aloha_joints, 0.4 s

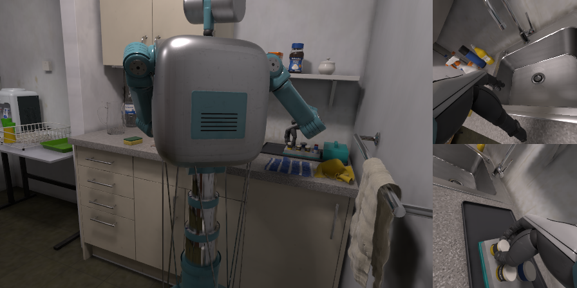R joints -14 40 37 90 61 -68 -33, 337 -573 359, 0 0 -100, 100 5 0, 21, tips 14 29 124, 21 66 125, 4 65 125. L joints 33 -3 -55 106 -7 -105 53, 408 -39 436, 0 0 -100, -100 0 0, 96, tips 15 12 123, 21 -106 124, 4 -106 125. Torso joints 463. Base. Camera -947 229 706, 93 -27 -25, -26 -96 5
[0.571, -0.059, -0.964, 1.849, -0.129, -1.832, 0.926, 1.00, 0.015, 0.012, 0.123, 0.021, -0.106, 0.124, 0.004, -0.106, 0.125, -0.237, 0.702, 0.643, 1.579, 1.063, -1.181, -0.571, 0.22, 0.014, 0.029, 0.124, 0.021, 0.066, 0.125, 0.004, 0.065, 0.125, 0.463, 0.000, 0.000, 0.000]

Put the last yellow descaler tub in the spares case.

[0.572, -0.060, -0.964, 1.847, -0.129, -1.831, 0.926, 1.00, 0.015, 0.012, 0.123, 0.021, -0.106, 0.124, 0.004, -0.106, 0.125, -0.231, 0.694, 0.631, 1.557, 1.060, -1.162, -0.588, 0.07, 0.015, 0.038, 0.122, 0.020, 0.060, 0.123, 0.004, 0.061, 0.124, 0.463, 0.000, 0.000, 0.000]
